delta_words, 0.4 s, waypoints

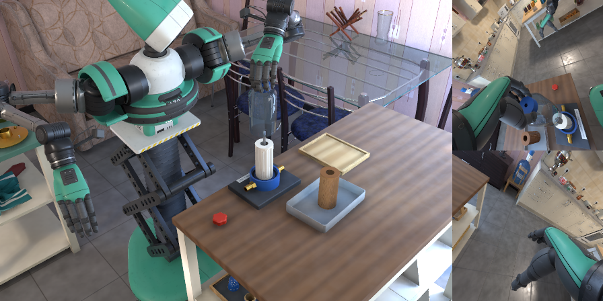R -391 757 837, 1 100 0, 45 0 -89, 96, tips 15 -12 123, 21 106 124, 4 106 125, -13 107 122, -28 104 102. L 69 575 1158, 0 100 -1, 45 1 89, 33, tips 15 -23 124, 22 -69 125, 4 -72 126, -12 -65 122, -27 -66 109. Base. Camera 968, -3 57 82, 100 5 0

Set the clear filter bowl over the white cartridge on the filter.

R right 0t500500500 L right 6 down 3 away 24 tipaway 1 cw 2 close 14t501476493i499513496m500511496r500500500l500500500 B500500500
